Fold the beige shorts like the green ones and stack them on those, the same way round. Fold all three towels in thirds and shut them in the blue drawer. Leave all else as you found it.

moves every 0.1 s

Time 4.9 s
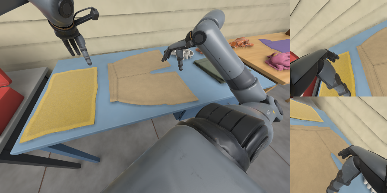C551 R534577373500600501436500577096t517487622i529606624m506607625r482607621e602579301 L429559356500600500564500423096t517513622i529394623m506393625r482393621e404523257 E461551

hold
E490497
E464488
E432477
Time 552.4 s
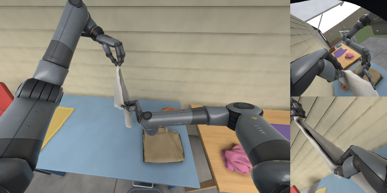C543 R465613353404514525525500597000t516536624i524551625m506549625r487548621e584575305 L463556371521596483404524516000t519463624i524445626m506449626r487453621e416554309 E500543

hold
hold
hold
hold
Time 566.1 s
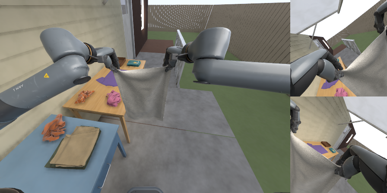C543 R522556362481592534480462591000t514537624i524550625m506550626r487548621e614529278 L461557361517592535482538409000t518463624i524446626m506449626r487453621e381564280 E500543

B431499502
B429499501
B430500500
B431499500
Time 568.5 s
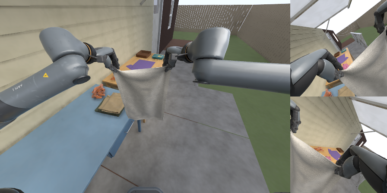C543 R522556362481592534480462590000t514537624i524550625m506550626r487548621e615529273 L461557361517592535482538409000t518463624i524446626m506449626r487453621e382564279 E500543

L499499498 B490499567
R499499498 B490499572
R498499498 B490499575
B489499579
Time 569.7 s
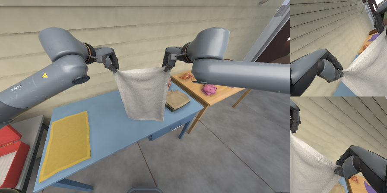C543 R522556362481592534480462590000t514537624i524550625m506550626r487548621e615529273 L460557361517592535481538409000t517463624i524446626m506448626r487453621e382564280 E500543

B490499572
B490499568
B491499565
B492499559
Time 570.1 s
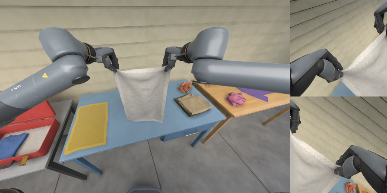C543 R522556362482592534480462590000t515537624i524550625m506550626r487548621e615529274 L461557361517592535482538409000t517463624i524446626m506448626r487453621e382564279 E500543

B493499552
R502500500 L502500500 B494499546
B495499540
B495499533
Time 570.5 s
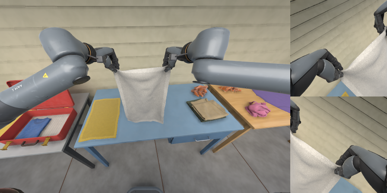C543 R522556362482592534480462590000t515537624i524550625m506550626r487548621e615529274 L461557361517592535481538409000t517462624i524446625m506448626r487453621e381564278 E500543

B496499525
B498499518
R502499499 L502499500 B499499510
hold
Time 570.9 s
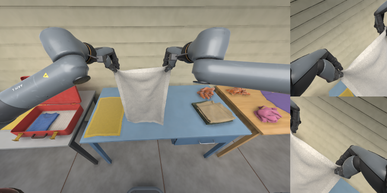C543 R522556362482592534480462590000t515537624i524550625m506550626r487548621e614529275 L461557361517592535481538409000t517462624i524446625m506448627r487453621e381564277 E500543

hold
hold
R500500500
hold
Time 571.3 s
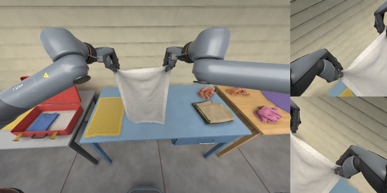C543 R522556362481592534480462590000t515537624i524550625m506550626r487548621e614529275 L461557361517592535481538409000t517462624i524446625m506448627r487453621e380564277 E500543

hold
B500500500
hold
hold
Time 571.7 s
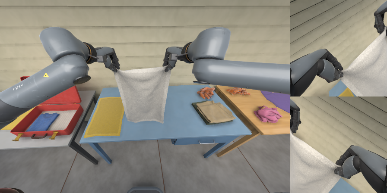C543 R522556362481592534480462590000t515537624i524550625m506550626r487548621e614529275 L461557361517592535481538409000t517462624i524446625m506448627r487453621e381564277 E500543

hold
hold
hold
hold
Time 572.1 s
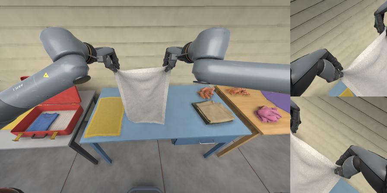C543 R522556362481592534480462590000t515537624i524550625m506550626r487548621e614529275 L461557361517592535481538409000t517462624i524446625m506448627r487453621e381564277 E500543

hold
hold
hold
hold
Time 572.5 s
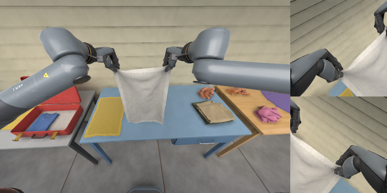C543 R522556362481592534480462590000t515537624i524550625m506550626r487548621e614529275 L461557361517592535481538409000t517462624i524446625m506448627r487453621e381564277 E500543

hold
hold
hold
hold
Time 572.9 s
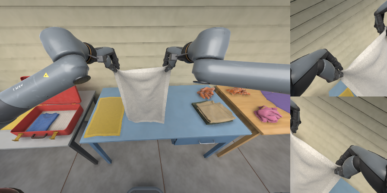C543 R522556362481592534480462590000t515537624i524550625m506550626r487548621e614529275 L461557361517592535481538409000t517462624i524446625m506448627r487453621e381564277 E500543

hold
R500499508 L500499507
R501499518 L500498516500499500500
R501499529500499499500 L501498526
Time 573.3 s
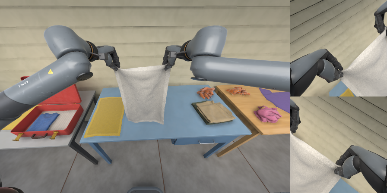C543 R522555367482592534480462590000t515537624i524550625m506550626r487548621e613530278 L461557366516592535482538409000t517462624i524446625m506448627r487453621e382564280 E500543

R501499538500498499500 L501499534500498501500
R501499542 L501498537
R500498541501499499500 L501497537501498501500
R500497539501499498500e483501522 L500496536501498500500
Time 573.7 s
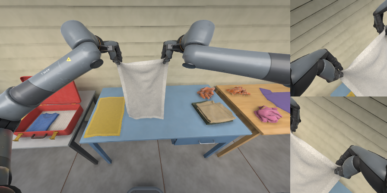C543 R522555384483593534477463590000t515537624i524550625m506550626r487548621e607531286 L461556381514593535484537409000t517462624i524446625m506448627r487453621e388564288 E500543

R499496538501499499500e482498520 L499496536501498500500
R499496539501499499500 L498496537501498500500
R499497539 L498497537501498500500
R499498540501499500500 L498497539
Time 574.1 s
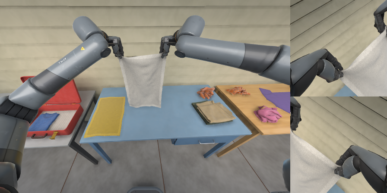C543 R522554401483593534475463590000t515537624i524550625m506550626r487548621e598531296 L460555398513593535486537408000t517462624i524446625m506448627r487453621e397562297 E500543

R498498540502500501500 L498497539502499500500
R498498540 L498496539
R498497539502500500500e471502519 L498496539503500500500
R498496539503500500500e468501518 L498496539
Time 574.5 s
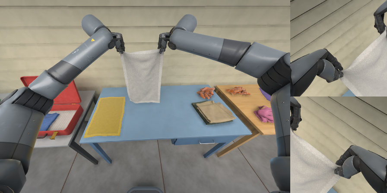C543 R521553419483592535475461589000t515537624i524550625m506550626r487548621e586533305 L459554415513592537486539409000t517462624i524446625m506448627r487453621e406560304 E500543

R498497537 L497497538
R499497530 L498497532502499499500
R500498521 L499497522
R500498510502500500500 L499498511502500500500
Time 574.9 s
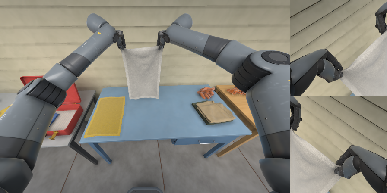C543 R520552431482592536475460588000t515537624i524550625m506550626r487548621e573535310 L459553427513591538486540409000t517462624i524446625m506448627r487453621e417555309 E500543

R500498502
hold
hold
hold
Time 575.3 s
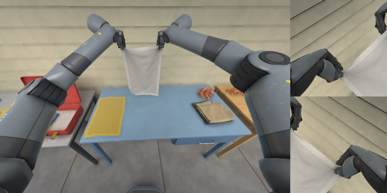C543 R520552431483591538475459588000t515537624i524550625m506550626r487548621e572535312 L459553428513591539486541410000t517462624i524446625m506448627r487453621e418555310 E500543

hold
R500501501
R500500501 L499500501
hold
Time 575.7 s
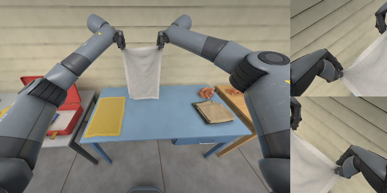C543 R520552431482591537476459588000t515537624i524550625m506550626r487548621e572535311 L458553428513591539486541410000t517462624i524446625m506448627r487453621e418555310 E500543

hold
hold
hold
hold
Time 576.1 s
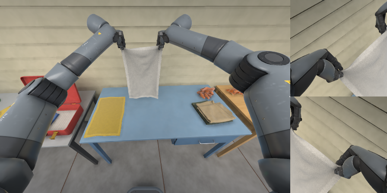C543 R520552431483591537475459588000t515537624i524550625m506550626r487548621e572535312 L458553428513591539486541410000t517462624i524446625m506448627r487453621e418555310 E500543

hold
hold
R500500499 L500500499
R500504499e500503500 L500504499e498502499
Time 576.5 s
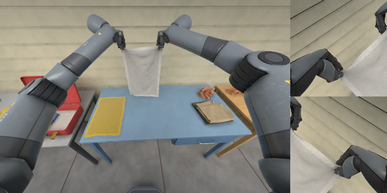C543 R520552431483591538475459588000t515537624i524550625m506550626r487548621e572535311 L458553428513591539486541410000t517462624i524446625m506448627r487453621e418555310 E500543

R500511499e500510500 L500511499e498509499
R500518500e500518500 L500518500e500517500
R500524501e501522500 L500524501e500522500
R500524500e501522500 L500524501e499522500
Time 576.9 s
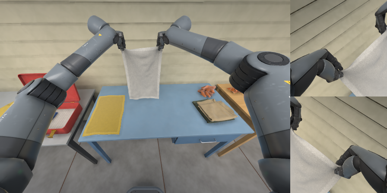C543 R520554431483591537475459588000t515537624i524550625m506550626r487548621e572534312 L458555428513591539486541410000t517462624i524446625m506448627r487453621e417554310 E500543

R500522500e501522500 L500523500e499522500
R500519499e500520500 L500519499e500520500
R500520498e500520500 L500520498e500521500
R500520499e500521500 L499520499e500522500
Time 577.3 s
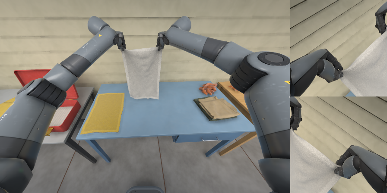C543 R520554431483591537475459588000t515537624i524550625m506550626r487548621e572534312 L458555428513591539486541410000t517462624i524446625m506448627r487453621e417554310 E500543

R500518500e499520500 L500519500e500520500
R500520500e500521500 L500520500e500520500
R500521500e500521500 L500520500e500521500
R500517499e499519500 L500516499e501518500
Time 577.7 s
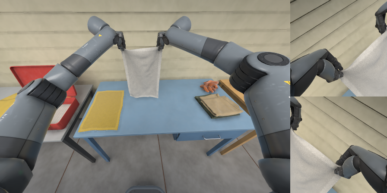C543 R520554431483591537475459588000t515537624i524550625m506550626r487548621e572534311 L458555428513591539486541410000t517462624i524446625m506448627r487453621e417554310 E500543

R500509499e498513500 L500510499e501513501
hold
hold
hold
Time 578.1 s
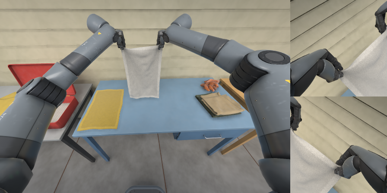C543 R520552431482591537475459588000t515537624i524550625m506550626r487548621e572535311 L458553428513591539486541410000t517462624i524446625m506448627r487453621e417554310 E500543

hold
L500500500
hold
hold
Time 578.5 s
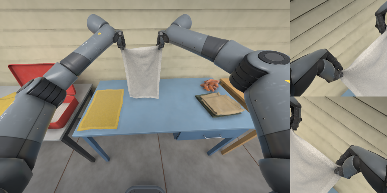C543 R520552431483591537475459588000t515537624i524550625m506550626r487548621e572535311 L458553428513591539486541410000t517462624i524446625m506448627r487453621e417554310 E500543

hold
hold
hold
hold
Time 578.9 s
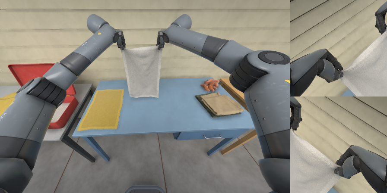C543 R520552431483591537475459588000t515537624i524550625m506550626r487548621e572535311 L458553428513591539486541410000t517462624i524446625m506448627r487453621e417554310 E500543

hold
hold
hold
hold
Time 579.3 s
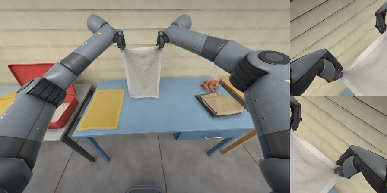C543 R520552431483591537475459588000t515537624i524550625m506550626r487548621e572535311 L458553428513591539486541410000t517462624i524446625m506448627r487453621e417554310 E500543

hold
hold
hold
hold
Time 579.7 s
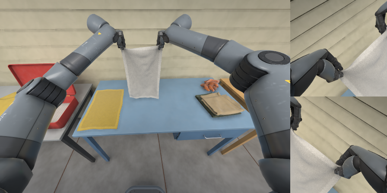C543 R520552431483591537475459588000t515537624i524550625m506550626r487548621e572535311 L458553428513591539486541410000t517462624i524446625m506448627r487453621e417554310 E500543

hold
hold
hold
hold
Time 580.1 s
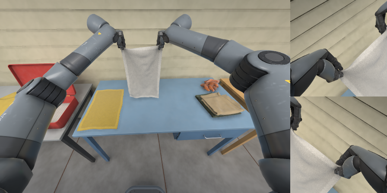C543 R520552431483591537475459588000t515537624i524550625m506550626r487548621e572535311 L458553428513591539486541410000t517462624i524446625m506448627r487453621e417554310 E500543

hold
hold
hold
R500503494 L500503494
